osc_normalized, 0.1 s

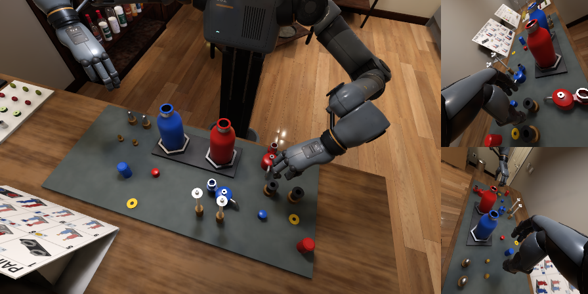R 522 -278 293, 0 1 -100, 54 84 0, 54, tips 17 11 124, 27 82 125, 6 82 125, -13 41 66. L 569 269 160, 0 -1 -100, -51 86 -1, 50, tips 17 -13 124, 27 -80 125, 6 -80 125, -13 -41 67. Base. Camera 910 147 704, -54 -13 -83, -28 96 4

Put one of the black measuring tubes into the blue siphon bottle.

[0.012, -0.099, 0.028, 0.008, -0.010, 0.008, -0.14, 0.000, 0.000, 0.000, 0.000, 0.000, 0.000, 0.000, 0.000, 0.000, 0.000, 0.000, 0.000, 0.015, -0.028, -0.071, 0.000, 0.000, 0.000, -0.06, 0.000, 0.000, 0.000, 0.000, 0.000, 0.000, 0.000, 0.000, 0.000, 0.000, 0.000, 0.000, 0.000, 0.000, 0.000]
